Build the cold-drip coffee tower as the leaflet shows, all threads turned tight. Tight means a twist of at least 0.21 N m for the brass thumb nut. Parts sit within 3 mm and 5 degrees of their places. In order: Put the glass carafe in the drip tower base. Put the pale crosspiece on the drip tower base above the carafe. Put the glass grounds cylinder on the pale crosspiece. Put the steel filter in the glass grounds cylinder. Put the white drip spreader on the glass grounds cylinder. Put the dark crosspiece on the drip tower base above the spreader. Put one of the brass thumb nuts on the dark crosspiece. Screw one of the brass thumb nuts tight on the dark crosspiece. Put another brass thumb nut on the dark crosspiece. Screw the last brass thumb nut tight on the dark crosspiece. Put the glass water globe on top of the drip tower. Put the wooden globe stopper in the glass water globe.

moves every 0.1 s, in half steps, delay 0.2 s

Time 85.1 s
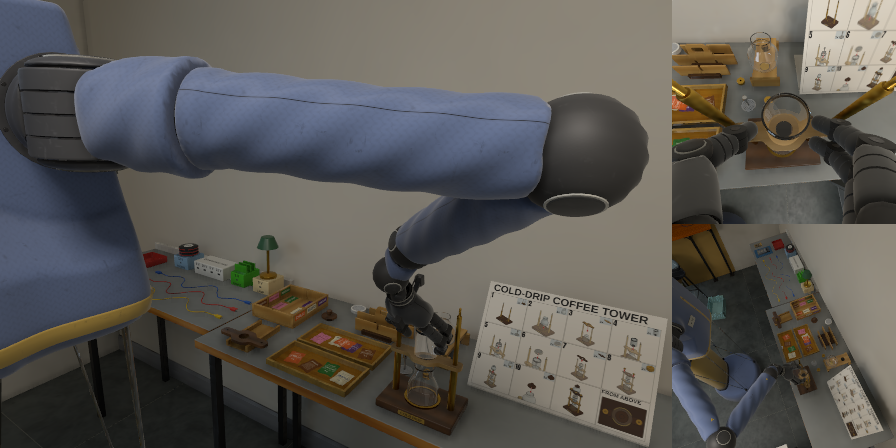C514 R553632489539579547577500436069t500454676i515545678m485545678e556507357

R485458480496500499500t500511500i500488500m500488500
R500438493492500497500t500511500i500488500m500488500
R513418509491500496500t500511500i500489500m500489500e504454512
R522406521491500496500t500503500i500497500m500498500e505444523
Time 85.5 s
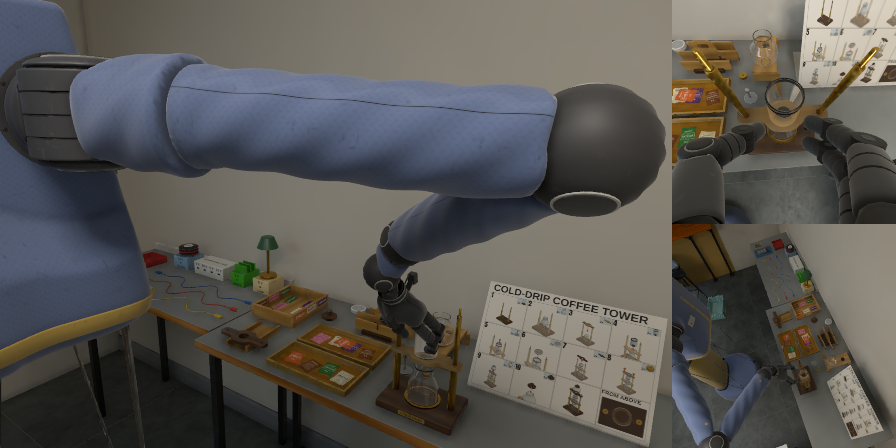C514 R549625483540580546577499436043t500467676i515532678m485532678e554504352

R525406537489500495500t500501500i500497500m500498500e511444550
R521416554489500495500t500502499i500497499m500498499e514446574
R510434579490498493500t500509498i500493498m500493498e516446605
R502456597492498494500t500501500i500499500m500499500
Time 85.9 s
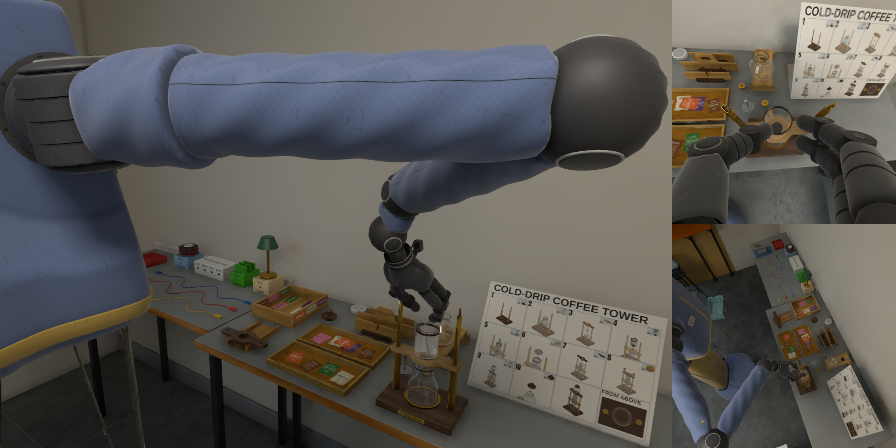C514 R554607489542581541577492437030t500473676i515525678m485526678e556491362

R492480607492498497500t500504499i500496499m500497499
R485498607495498497500t500497501i500502501m500500501
R483522600496498495500t500502500i500498500m500499500
R481544592496498495500t500507498i500495499m500495499e496520623
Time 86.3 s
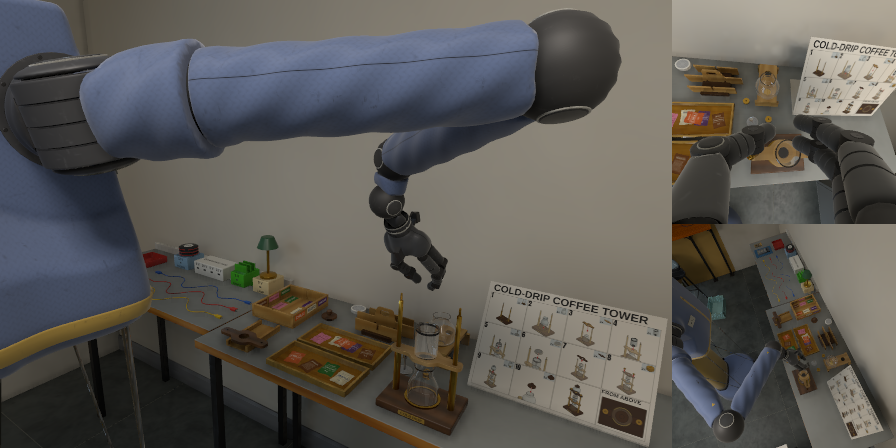C514 R555600510544582537578486439021t500478675i515521677m485522677e559485390

R482566573493500495500t500512496i500491497m500492497e492534607
R483586554493500495500t500496502i500503501m500501501e490546593
R487598540493498495500t500492503
R489600526495498494500
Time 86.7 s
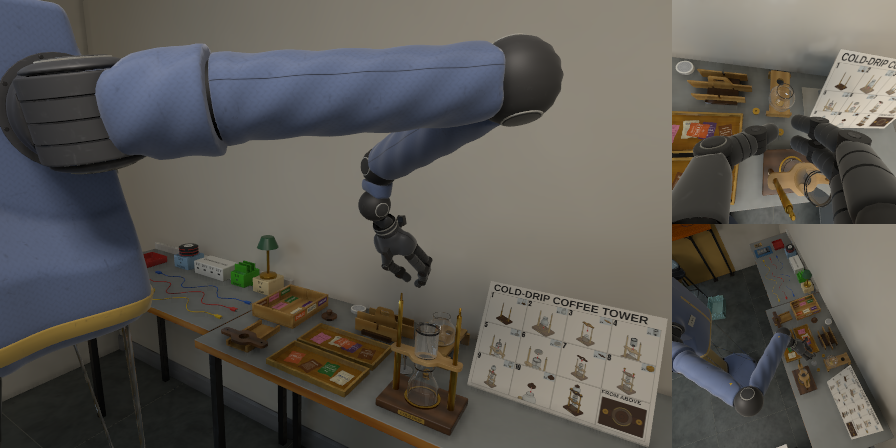C514 R552612528546582534578481440008t500486673i515515676m485517675e557491417

R488604516496500495500
R491606509495500497500
R492598504495500497500m500501500
R494586498496500495500
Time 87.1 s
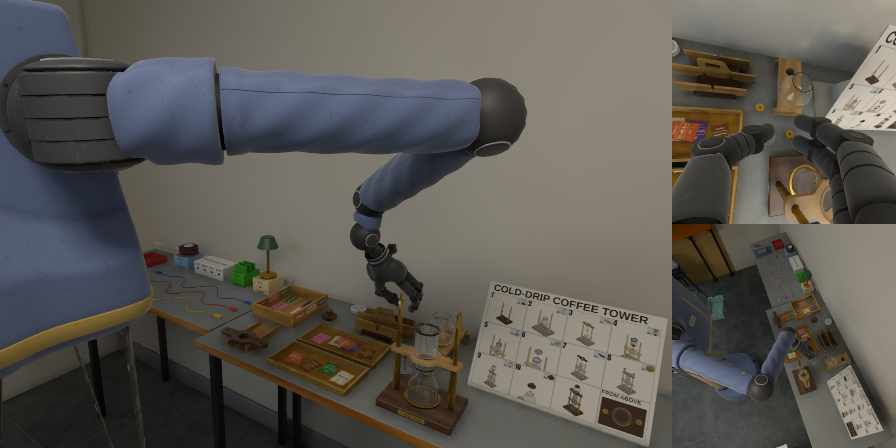C514 R550635534548582530577476442023t500476676i515522678m485522678e554505430

R492568497495500497500e491542526
R493548495497500498500e492530519
R496532499e494520513
R495524497e498516503
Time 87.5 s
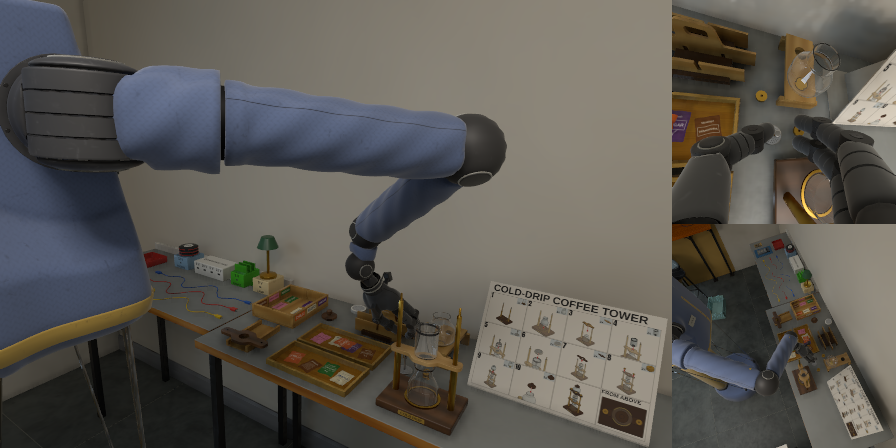C514 R550653535550582527577472443023t500476677i515522678m485522678e552515436

R497512498498500499500e499514502
R497508500
R497504500
R496502499
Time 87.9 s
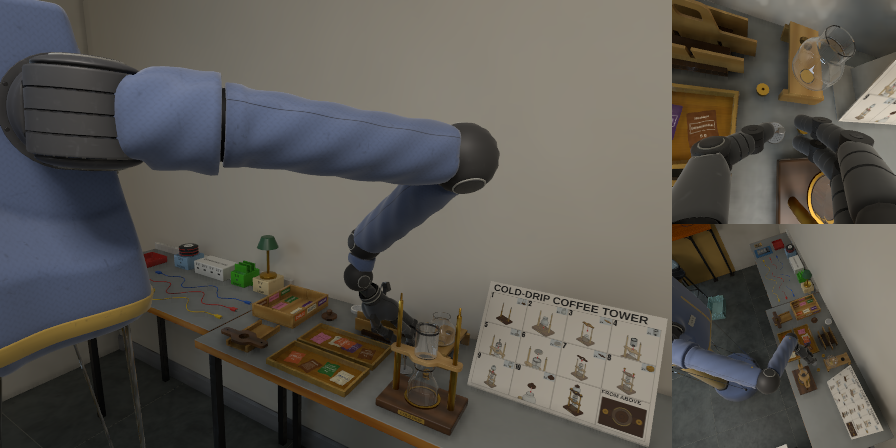C514 R550658534551582526576471443023t500476677i515522678m485522678e551518438

R496500499
hold
hold
hold
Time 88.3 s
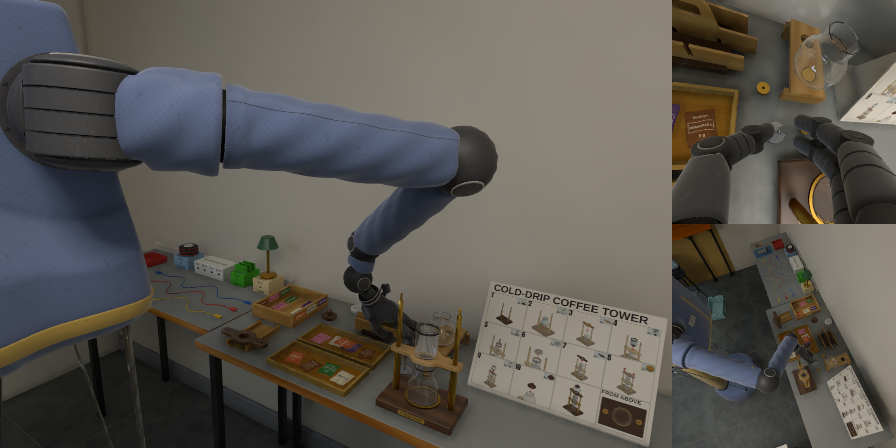C514 R549659534551582526576470443023t500476677i515522678m485522678e551518438

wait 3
R504510501
R510522500
R510532503
R511532505
R507524505
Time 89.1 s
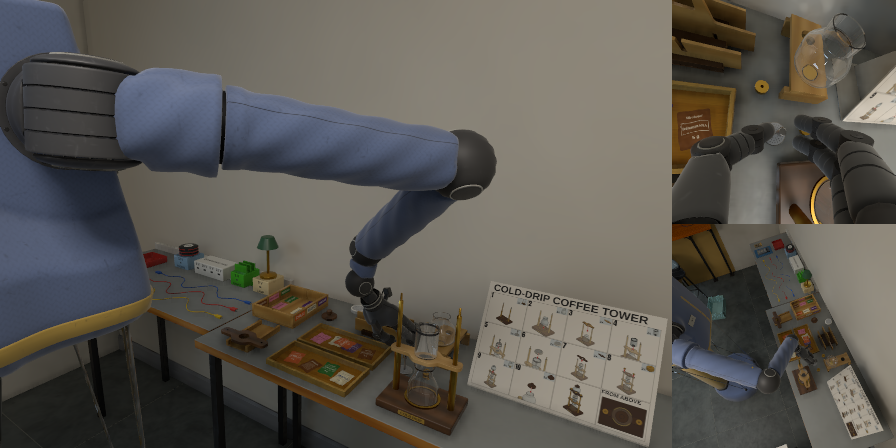C514 R552664534551582526576470443023t500476677i515522678m485522678e550521438

R503514502
R500508500
R500504500
hold
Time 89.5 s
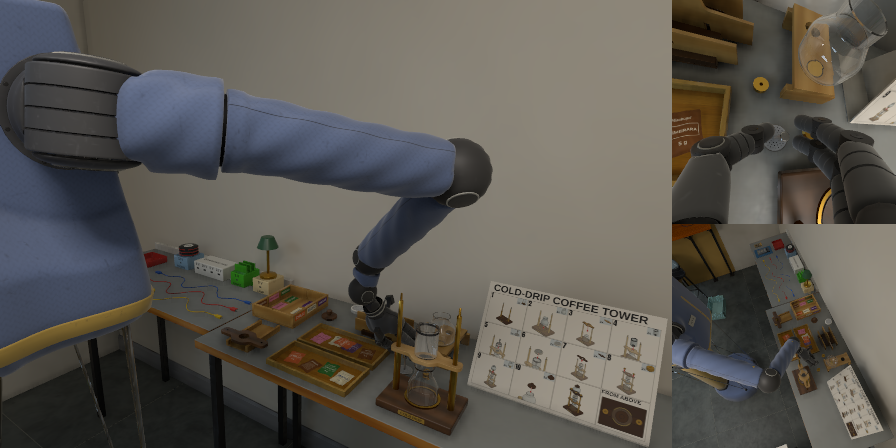C514 R553669535551582526576470443023t500476677i515522678m485522678e549524439

hold
Rt500504500i500496500m500496500
Rt500505500i500495500
Rt500505500i500495500m500496500
Rt500505500i500495500m500496500
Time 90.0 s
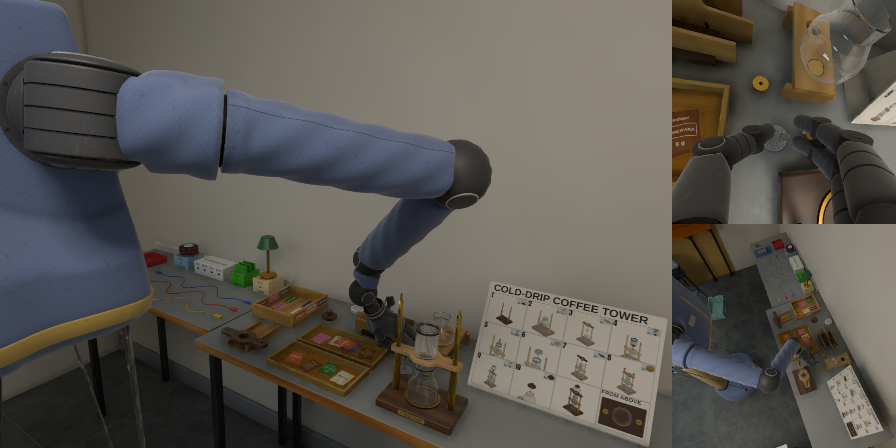C514 R553669535551582526576470443018t500479677i515520678m485520678e549524439

Rt500505500i500495500m500496500
Rt500505500i500495500m500496500
Rt500505500i500495500m500495500
Rt500501500i500495500m500501500
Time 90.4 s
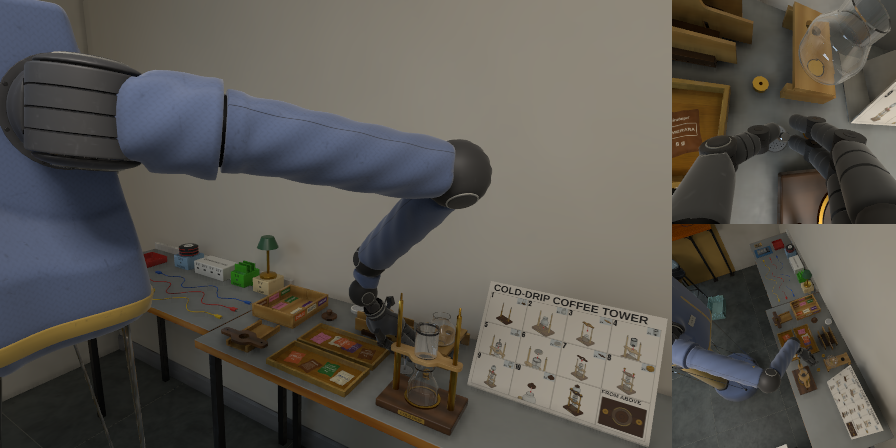C514 R553669535551582526576471443008t500485677i515514678m485516678e549524439

Rt500499500i500495500
Rt500503499i500499499m500498499
Rt500506498i500498499m500494499
Rt500509497i500497498m500492498
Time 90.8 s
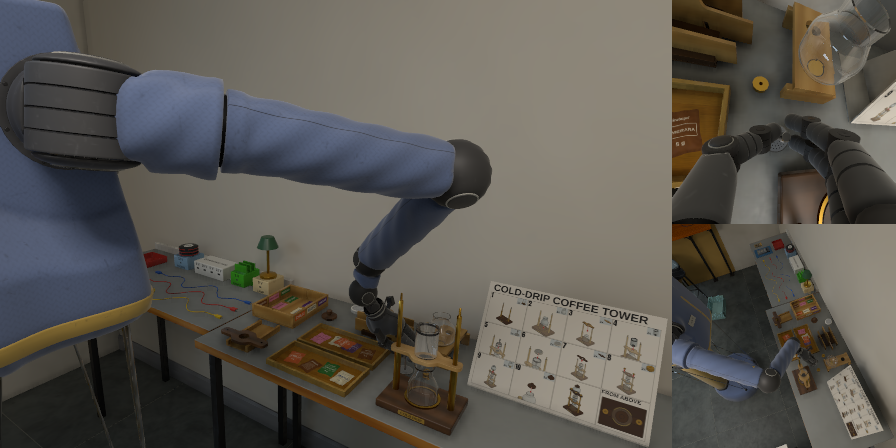C514 R553669535551582526576471443005t500485677i515509678m485517678e549524439

Rm500492497
Ri500497498m500491497
Rt500507497i500498499
hold
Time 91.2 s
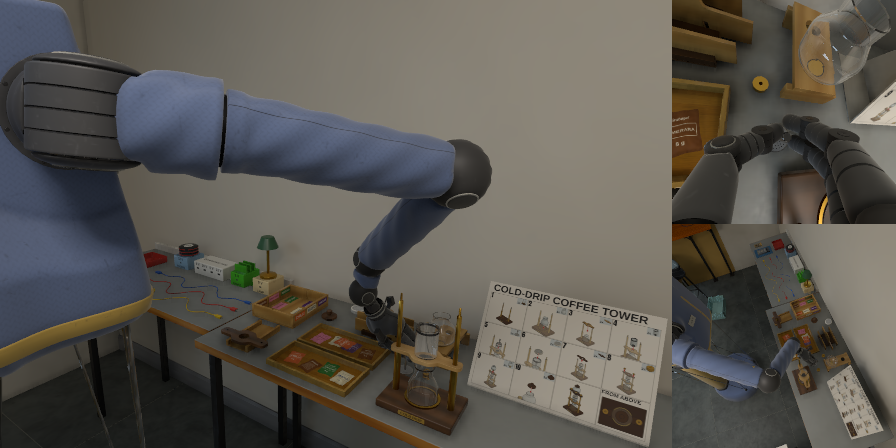C514 R553669535551582526576470443000t500488676i515506676m485516678e549524439

hold
R497480500
R497460500
R502438504500496500500
R505420506500494500500
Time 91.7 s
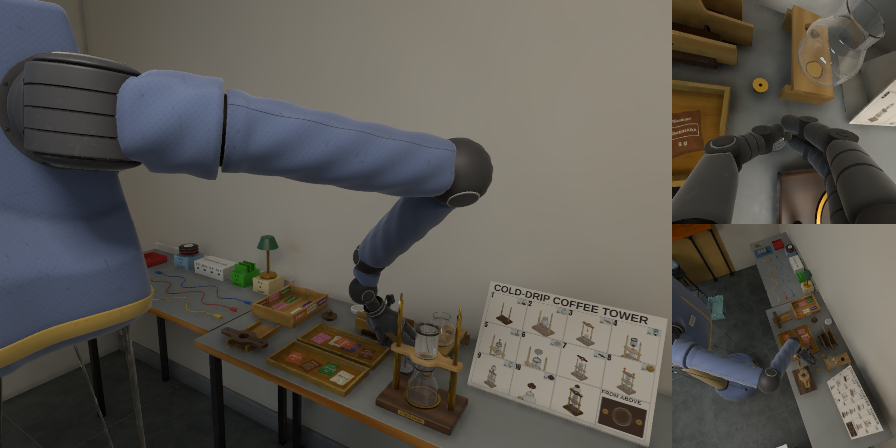C514 R553665535551582526576471443000t500488676i515505676m485516679e550521438

R509404509500494500500
R511396505500492500500
R511392491499490502500
R514396470499492502500e518428439
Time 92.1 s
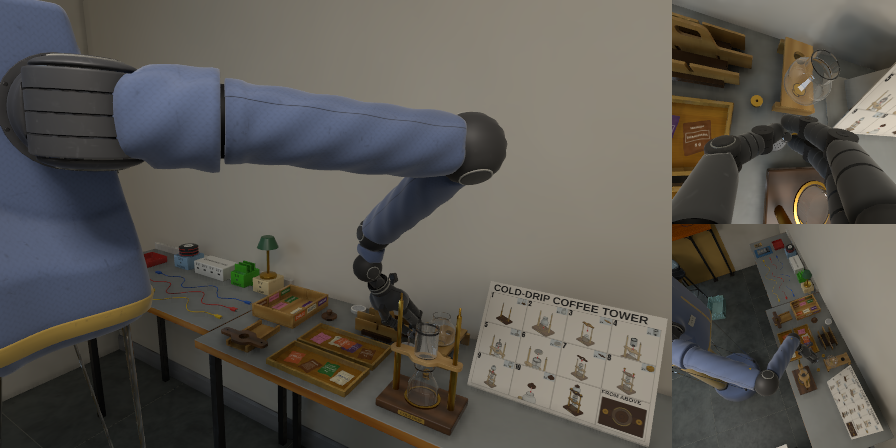C514 R556646537549582529580471447000t500488676i515505676m485516679e553508432

R512398455500494500500
R509404445500494500500
R508410437499494502500
R507412434499494502500
